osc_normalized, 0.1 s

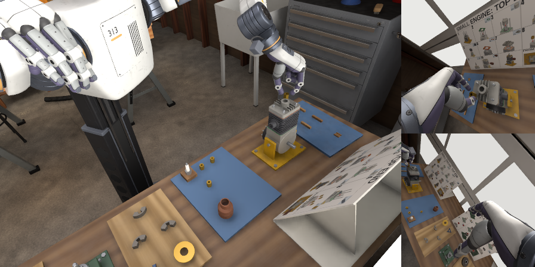R 292 -343 494, 0 0 -100, 100 0 0, 96, tips 15 -12 123, 21 106 124, 4 106 125, -13 107 122, -28 104 102. L 585 105 226, 0 0 -100, -99 -14 0, 8, tips 16 -30 124, 16 -62 125, 7 -44 67, -10 -41 60, -21 -39 55. Base. Camera 659 -577 668, -37 65 -67, 91 41 -10

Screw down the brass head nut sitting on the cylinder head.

[0.000, 0.000, 0.000, 0.000, 0.000, 0.000, -1.00, 0.000, 0.000, 0.000, 0.000, 0.000, 0.000, 0.000, 0.000, 0.000, 0.000, 0.000, 0.000, 0.000, 0.000, 0.000, 0.001, 0.003, -0.006, 0.003, -0.001, 0.325, 0.84, 0.000, 0.000, 0.000, 0.000, 0.000, 0.000, 0.000, 0.008, 0.015, 0.000, 0.000, 0.000, -0.002, 0.000, 0.010, 0.000, 0.000, 0.000]
